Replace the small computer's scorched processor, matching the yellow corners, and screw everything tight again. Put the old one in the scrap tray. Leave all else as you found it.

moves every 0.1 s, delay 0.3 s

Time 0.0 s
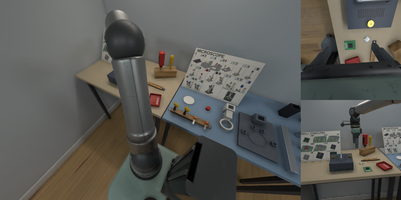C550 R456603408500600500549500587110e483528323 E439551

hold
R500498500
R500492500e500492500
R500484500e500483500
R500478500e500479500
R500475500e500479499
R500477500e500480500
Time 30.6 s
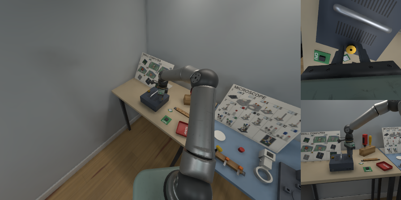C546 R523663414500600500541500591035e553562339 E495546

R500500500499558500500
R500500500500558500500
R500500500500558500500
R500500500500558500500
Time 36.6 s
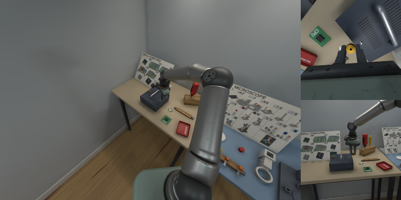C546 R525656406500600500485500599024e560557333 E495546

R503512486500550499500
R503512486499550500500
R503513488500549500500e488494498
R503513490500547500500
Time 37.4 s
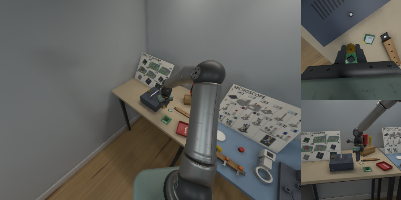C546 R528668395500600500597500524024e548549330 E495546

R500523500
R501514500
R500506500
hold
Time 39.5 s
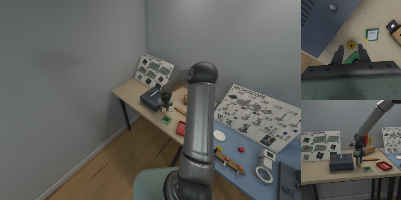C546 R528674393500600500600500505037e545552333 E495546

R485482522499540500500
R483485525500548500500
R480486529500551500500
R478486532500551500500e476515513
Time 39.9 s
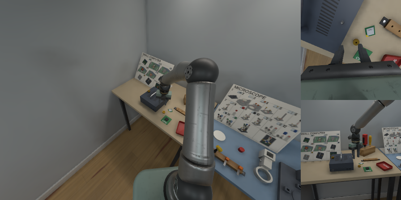C546 R523660399500600500597500475037e541546329 E495546

R478486533500551500500
R478486532500551500500
R477486532500552500500
R477486532500552500500
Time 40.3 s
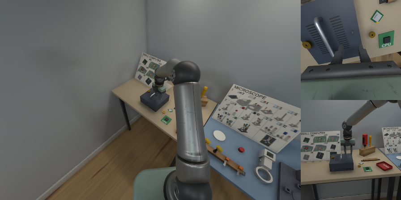C546 R515653412500600500551500414037e530551333 E495546

R478486533500551500500
R479487531500550500500
R484492523501547499500
R490497516501541499500
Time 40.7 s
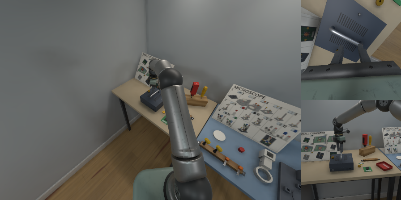C546 R505647427500600499475499403037e518562340 E495546

R492504513500525500500
R492512513
R495517509
R498517504501500500500
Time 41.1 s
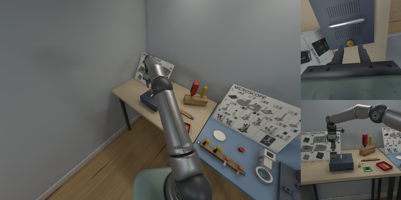C546 R498644436500600500421500438037e512576347 E495546

R500510501
hold
R500500500
hold
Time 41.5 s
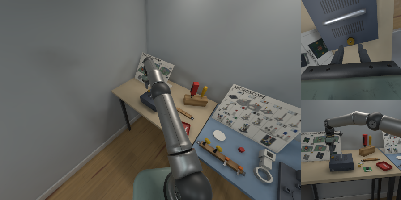C546 R496651439500600500419500441037e512586350 E495546

hold
R500509501
R500517501
R500523500
R500523500
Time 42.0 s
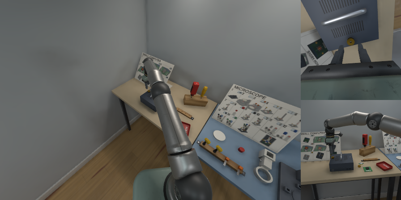C546 R496651439500600500419500441037e511586350 E495546

R500519500
R500514500
R500506500
hold
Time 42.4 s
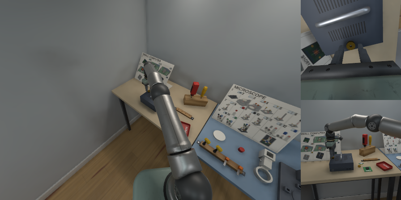C546 R496660439500600500419500441037e511589351 E495546

hold
hold
R500500500500500500463
hold
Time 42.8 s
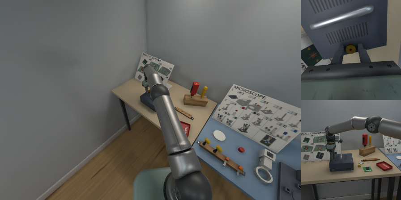C546 R496663439500600500419500441037e511590351 E495546

hold
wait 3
R500500500500486500500
R500500500500469500500
R500499500500455500500
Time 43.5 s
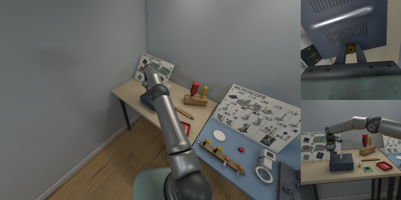C546 R496663439500600500419500441024e511590351 E495546

R500499500500446500500
R500500500500443500500
R500500500500442500500
R500500500500442500500
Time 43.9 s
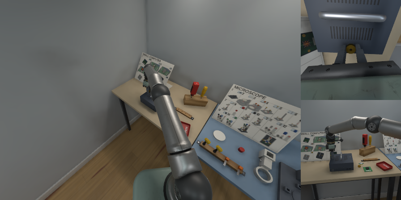C546 R496663439500600500450500413024e512590351 E495546

R500500500500442500500
R500500500500442500500
R500500500500442500500
R500500500500441500500
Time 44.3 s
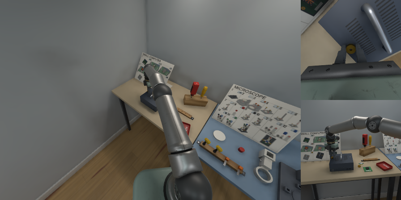C546 R496663439500600500535500406024e514590352 E495546

R500500500500441500500
R500500500500442500500
R500500500500442500500
R500500500500441500500
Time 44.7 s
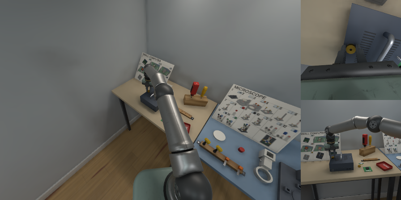C546 R496663439500600500595500469024e516590352 E495546

R500500500500442500500
R500500501500442500500
R500500501500442500500
R500500500500442500500
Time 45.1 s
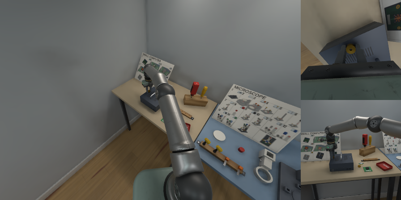C546 R496663439500600500584500555024e518591353 E495546

R500500500500441501500
R500500500500441501500
R499500500501442500500
R499500500501442500500
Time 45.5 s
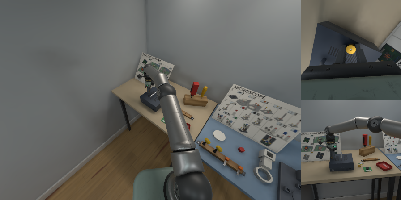C546 R496663439501600500510500599024e520591353 E495546

R499500500500444501500
R499500500500452501500
R499500500500465501511
R500500500500494500500
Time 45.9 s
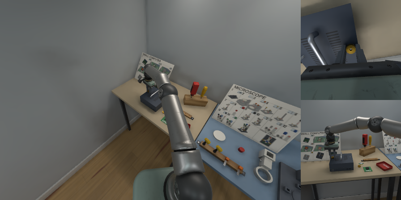C546 R496663439500600500429500570024e522592353 E495546

R500500500500523500500
R500499500500543500500e502499499
R500500500500554500500
R500500500500558500500
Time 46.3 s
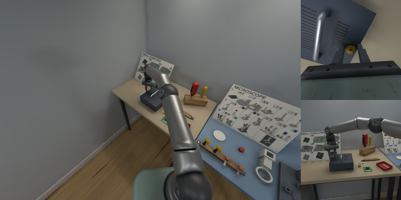C546 R496663439500600500405500531035e523593354 E495546

R499500500500558500500
R500500500500558500500
R501500501500558500500
R500500500500558500500
